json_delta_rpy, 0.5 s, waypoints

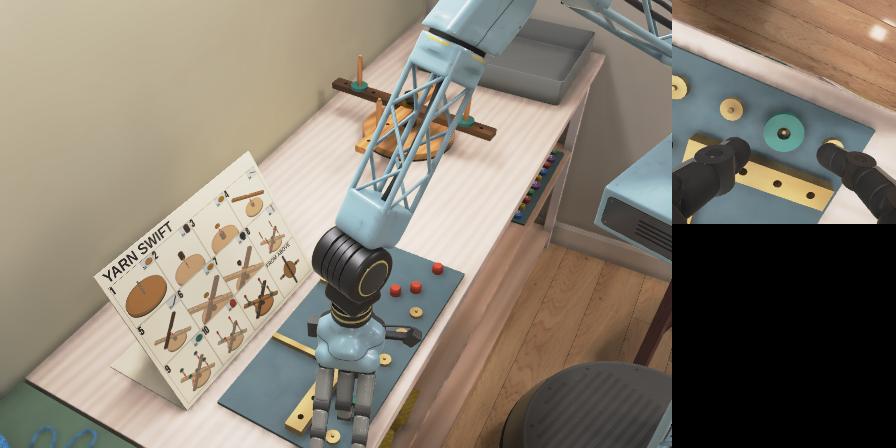R 311 646 73, 0 0 -100, -59 81 0, 54, tips 0 -40 176, 30 123 159, 0 38 178, -30 124 157. Base. Camera -171 1125 1006, 55 -52 -65, -69 -73 -1

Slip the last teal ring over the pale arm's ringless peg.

{"arm": {"position": {"x": -0.1, "y": 0.0, "z": -21.5}, "rotation": {"roll": 0.1, "pitch": 0.0, "yaw": 0.0}, "thumb": {"thumb_x": 0.0, "thumb_y": -1.0, "thumb_z": 0.0}, "index": {"index_x": 0.0, "index_y": 2.6, "index_z": -2.6}, "middle": {"middle_x": 0.0, "middle_y": 0.2, "middle_z": 0.0}, "ring": {"ring_x": 0.0, "ring_y": -0.4, "ring_z": 0.6}}}
